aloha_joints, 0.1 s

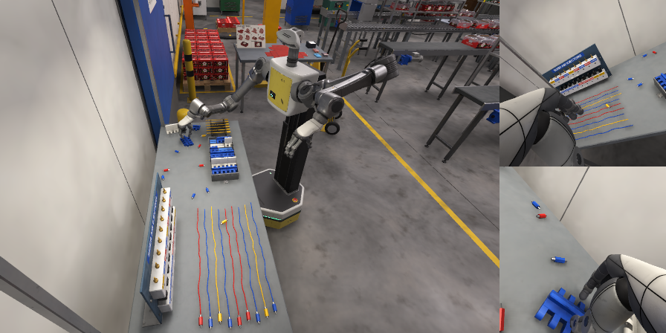R joints 26 25 -23 100 15 -79 33, 682 -248 52, 0 -1 -100, 100 0 0, 14, tips 15 29 134, 17 73 135, 7 47 80, -11 44 71. L joints 49 140 -54 132 114 -36 15, 405 540 403, 0 0 -100, -100 0 0, 104, tips 9 10 133, 25 -112 135, 6 -113 135, -11 -113 131. Torso joints 818. Base. Camera 1055 1142 1066, -41 -61 -68, -86 51 5
[0.848, 2.443, -0.943, 2.304, 1.983, -0.623, 0.265, 1.00, 0.009, 0.010, 0.133, 0.025, -0.112, 0.135, 0.006, -0.113, 0.135, -0.011, -0.113, 0.131, 0.448, 0.443, -0.405, 1.739, 0.257, -1.385, 0.570, 0.14, 0.015, 0.029, 0.134, 0.017, 0.073, 0.135, 0.007, 0.047, 0.080, -0.011, 0.044, 0.071, 0.818, 0.000, 0.000, 0.000]

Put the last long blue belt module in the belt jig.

[0.848, 2.443, -0.943, 2.304, 1.983, -0.623, 0.265, 1.00, 0.009, 0.010, 0.133, 0.025, -0.112, 0.135, 0.006, -0.113, 0.135, -0.011, -0.113, 0.131, 0.432, 0.433, -0.413, 1.710, 0.241, -1.341, 0.569, 0.09, 0.016, 0.033, 0.134, 0.016, 0.071, 0.135, 0.007, 0.047, 0.080, -0.011, 0.044, 0.071, 0.818, 0.000, 0.000, 0.000]
